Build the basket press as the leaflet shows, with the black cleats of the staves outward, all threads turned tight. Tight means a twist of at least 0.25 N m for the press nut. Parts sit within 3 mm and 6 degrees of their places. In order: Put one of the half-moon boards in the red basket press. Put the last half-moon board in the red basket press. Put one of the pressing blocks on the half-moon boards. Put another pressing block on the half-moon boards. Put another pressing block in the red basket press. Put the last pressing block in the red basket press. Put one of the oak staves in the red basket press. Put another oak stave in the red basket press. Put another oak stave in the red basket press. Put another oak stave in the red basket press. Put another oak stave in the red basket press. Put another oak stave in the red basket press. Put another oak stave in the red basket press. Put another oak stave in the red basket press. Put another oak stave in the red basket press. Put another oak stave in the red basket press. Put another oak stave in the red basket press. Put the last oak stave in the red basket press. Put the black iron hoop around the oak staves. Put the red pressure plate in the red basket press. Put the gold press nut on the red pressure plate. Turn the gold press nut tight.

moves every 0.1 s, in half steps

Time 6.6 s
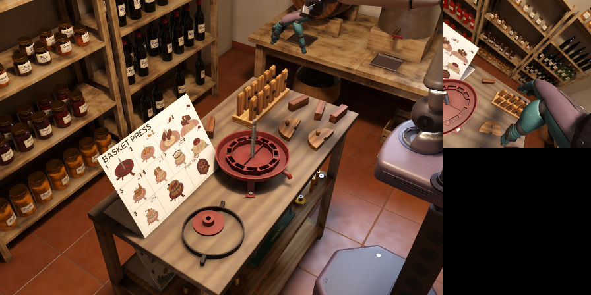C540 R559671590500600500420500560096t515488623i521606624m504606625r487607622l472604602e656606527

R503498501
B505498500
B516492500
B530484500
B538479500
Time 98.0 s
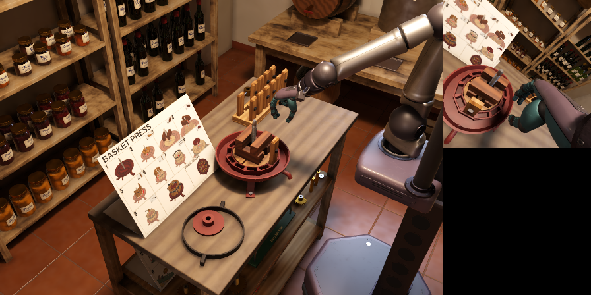C540 R556722561497600502418497557029t514525624i523569626m506569625r490540565l479540559e657626540

R540498652499500498500
R531500651
R518498650
R507498645502500499500
R497498644502502499500
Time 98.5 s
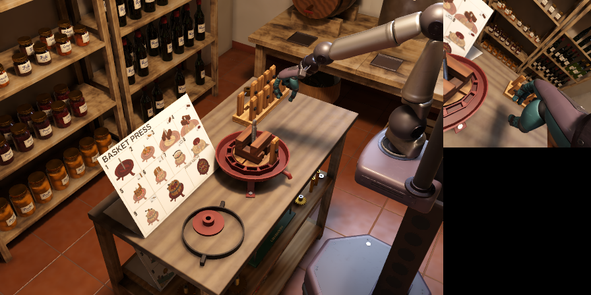C540 R561722592498600501418498557029t514525624i523569626m506569625r490540566l478539560e652626538

R488498648
R477500653
R465500653500500500500
R460512649499500498500
R457526641
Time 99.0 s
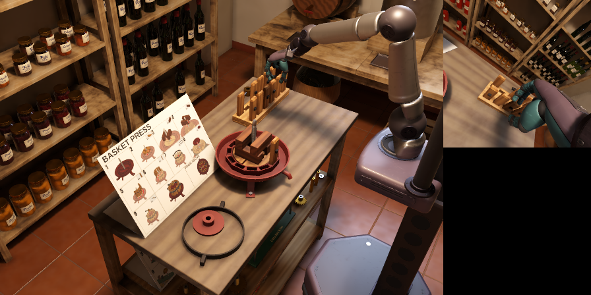C540 R555722621500600501419499558029t514525624i523569626m506569625r490540566l478539560e627631544

R464550618
R473568588
R487570554
R494560528
R499540510
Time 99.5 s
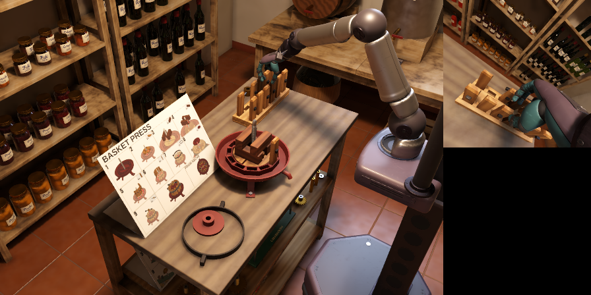C540 R549736640500600500419500558029t514525624i523569626m506569625r490540566l478539560e613640560

hold
R503506498500500500500
hold
hold
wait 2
R499520498t501502500i500499500m500499500
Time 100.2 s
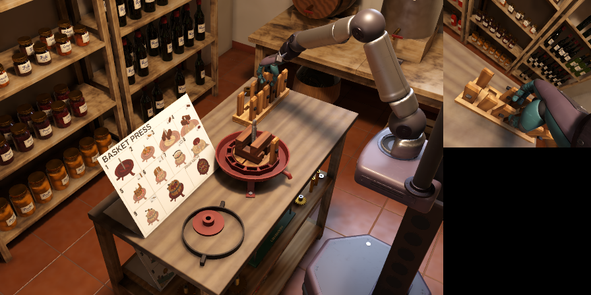C540 R549738640500600500419500558029t514525624i523569626m506569625r490540566l478539560e612640561

R499540498t501507499i500496499m500497499r500500499l501501499
R499554498500498500500t501503500i500498500m500499500r500501500l501500500
R500548500t501508498i500496499m500496499r500500499l501500499
R499530498t500501500i500499500m500499500r500500501l500500501
R502516499t500508498i500496499m500496499r500500499l500500499
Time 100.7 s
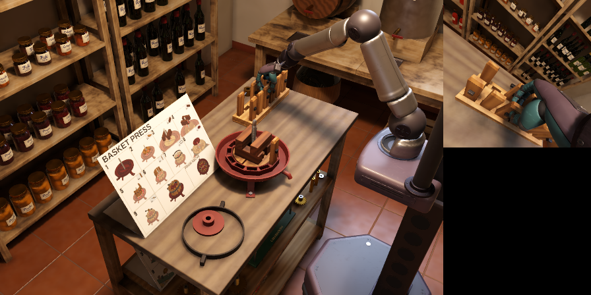C540 R549747640501600500418500557019t516532623i523565625m506566625r490540565l479539559e611643566

Rt499499500i500501500m500500501r500500501l500500501
Rt500505499i500497500m500497500r500500498l500500498
Rt500499502i500498501m500497501r500500501l500500501
Rm500495500
R502498499t500500501i500496500m500496500
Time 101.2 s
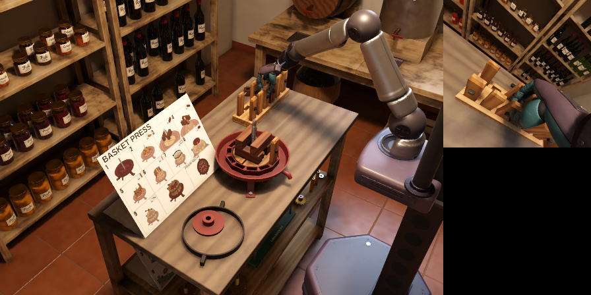C540 R549747639500600500418500557014t515533625i523562626m506561625r490540566l478539560e611643566

Rt500504500i500495500m500495500
Rt500501500i500495500m500498500
Rt500502500i500499500m500499500
Rt500509497i499498498m500497498r500500499l500500499
Rt501516495i499495498m499494497r500500497l501500497
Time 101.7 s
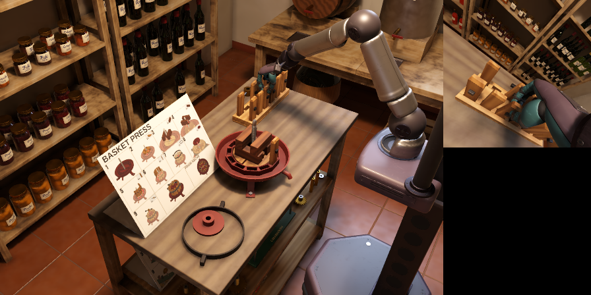C540 R549747639500600500418500557011t515533625i524560626m506560626r490540566l478539560e611643566

Rt502519493i499492497m499492496
Rt502517494r500500497
Ri499491497m500491496r500500497l501501497
hold
Rr500500497
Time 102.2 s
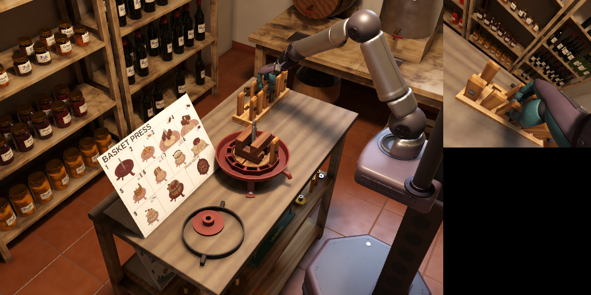C540 R549747639500600500418500557009t515535624i524559625m507559625r490540561l479540555e611643566

Rr500500497l500500498
hold
R503494501r500501497l500500498
R503474501
R504444500
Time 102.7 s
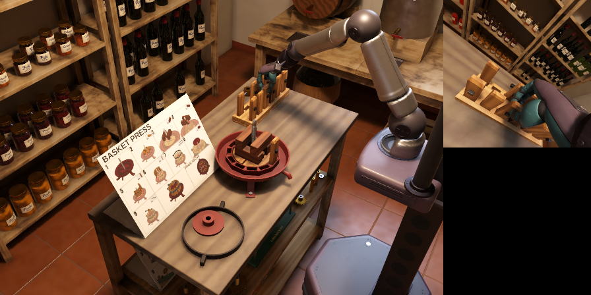C540 R549745640500600500418500557009t515535624i524559625m507559625r490541558l479540552e611643566

R503404498499496503500r499501499l500501499
R507374496499494503500
R509352487501490502500
R516348473500488500500r500501499l500501499e548464445
R526356448500484500500
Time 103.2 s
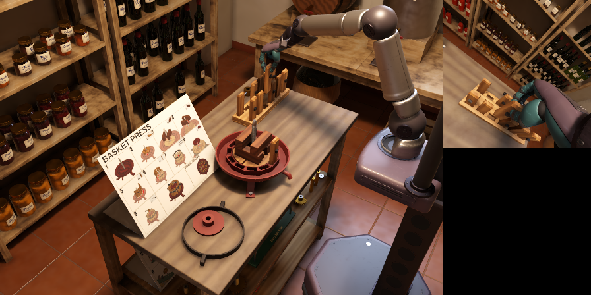C540 R550721638499600501415499553009t515535624i524559625m507559625r490542557l478541552e619636556

R538376421500482500500
R549416390500480500500
R555454367500480500500
R553484352500478500500
R544494346500478500500
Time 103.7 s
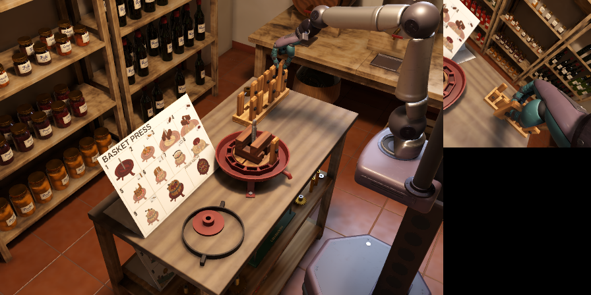C540 R560704612499600501408498539009t515535624i524559625m507559625r490542556l478542551e641627542

R530498343498476501500
R516500340497476499500
R502500340499476498500
R487500339500478500500
R472500342500480500500
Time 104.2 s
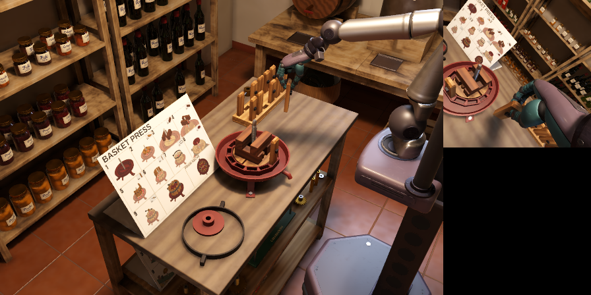C540 R562704581499600501403499525009t515535624i524559625m507559625r490542556l478542551e664627537

R461508347498480501500
R457534359498480501500
R458562375498482501500
R471588410498486501500
R482596443498488501500
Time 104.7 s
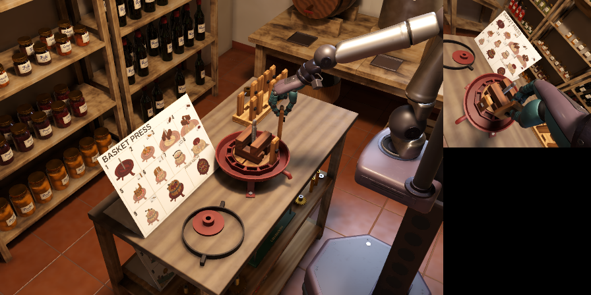C540 R553713552498600500401498512009t515535624i524559625m507559625r490542556l478542551e662627538

R493586474
R499564491
R502536499
R503516501
hold
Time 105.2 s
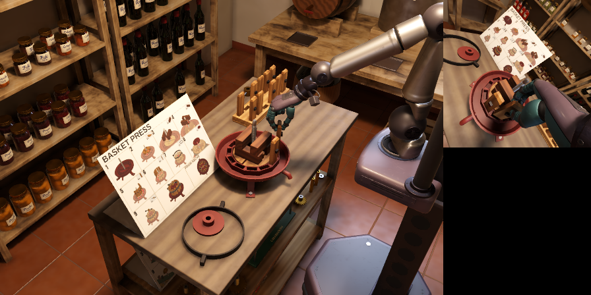C540 R552726549498600500400498508009t515535624i524559625m507559625r490542556l478542551e654626538

hold
hold
R506504501502498503500
R508512502504498507500
R510518501
R507522500
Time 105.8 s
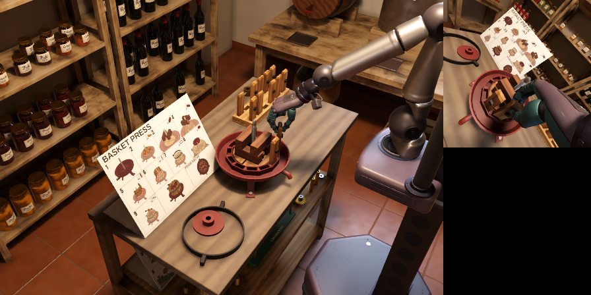C540 R552728549495600501400495508009t515535624i524559625m507559625r490542556l478542551e654626539

R503524501
R503528501
R501528502
R503526501
R501520502
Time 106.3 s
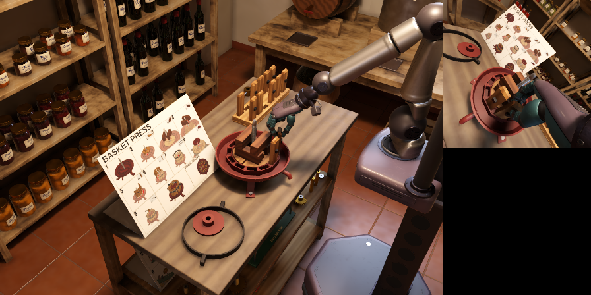C540 R553734549495600502400495507009t515535624i524559625m507559625r490542556l478542551e650626539

R504514502
hold
hold
R503500501
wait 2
Rt502512496i498493498m499494498
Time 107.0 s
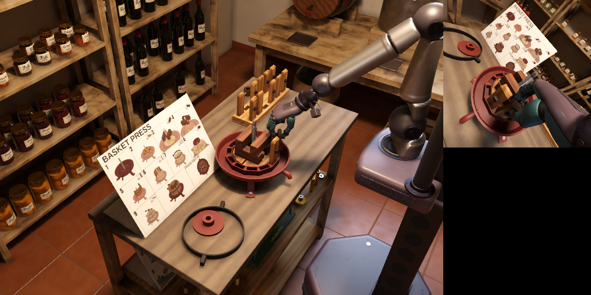C540 R553736549495600502400495507009t515535624i524559625m507559625r490542556l478542551e648627539

Rt501504499i499498499m500498499
Rt500499500i500501500m500501500
Rt500497500i501503500m500503500
Rt500495500i501505500m500505500
hold
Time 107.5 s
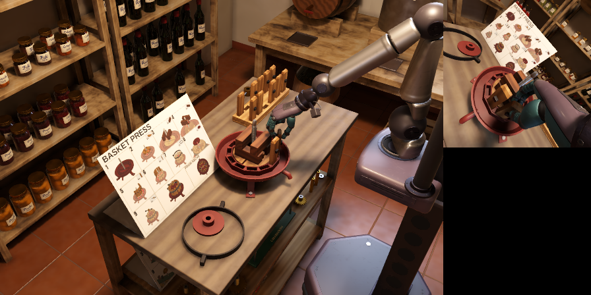C540 R553736549495600502400495508015t515532624i524562625m507562625r490542556l478542551e648627539

Rr500499502l500499501
Ri499501500r500497503l501497503
R503496501r500499506l500499504
R503474501r500499504l500499503
R500452507t500495500i500504500m500504500r500500503l500501504
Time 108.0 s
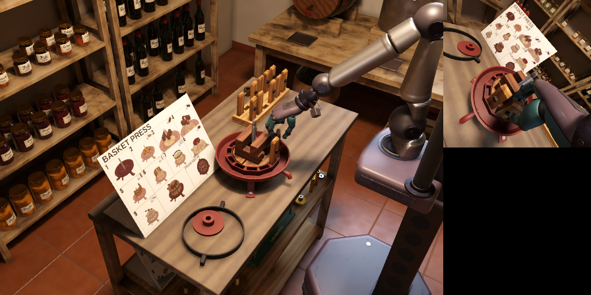C540 R553735549495600502400495508020t515529624i524565625m507565625r490540560l478540554e649626539

R495442544500504500500r500500502l501499504
R488450586500508500500r500500502l501499504
R481468626499514498500r500500502
R478482647499520498500r500500502
R475492658499524498500r500500502
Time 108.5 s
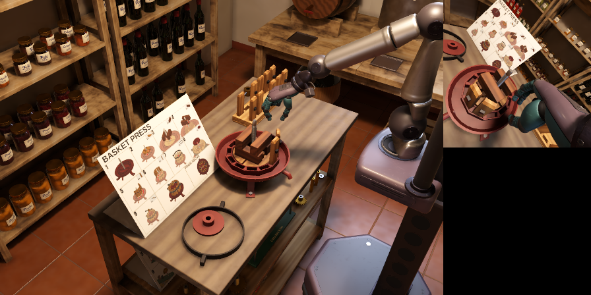C540 R550726566496600501401496514029t515525624i524569625m507569625r490540564l479539559e648626539

R475498661499526498500e420510520
R475500661499526498500
R475500658499526498500
R475498658500528500500
R475498658500528500500
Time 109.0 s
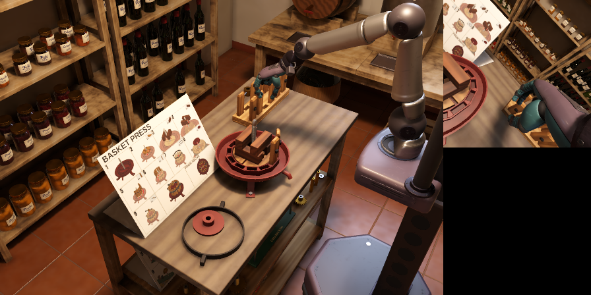C540 R544726600498600501406498533029t515524624i524569625m507569625r490540566l479539559e631630546

R477502660499528498500
R477506657499526498500
R478514654499526498500
R479522649500524500500
R481536631500520500500
